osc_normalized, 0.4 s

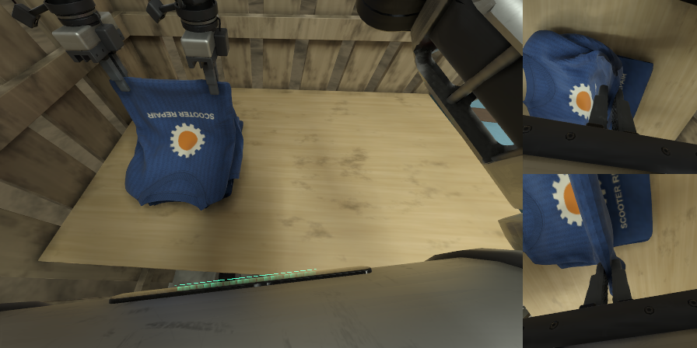R 523 65 1020, 5 2 -100, 99 -14 5, 8. L 557 284 1020, 0 0 -100, 99 -15 0, 7. Base. Head -6 57. Camera 109 -7 1260, 54 -5 -84, -10 -99 0

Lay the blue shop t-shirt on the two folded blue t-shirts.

[0.052, -0.008, -0.085, 0.017, -0.030, -0.005, 0.87, 0.053, -0.004, -0.087, -0.002, -0.013, -0.004, 0.90, 0.000, 0.000, 0.000, 0.000, 0.000]
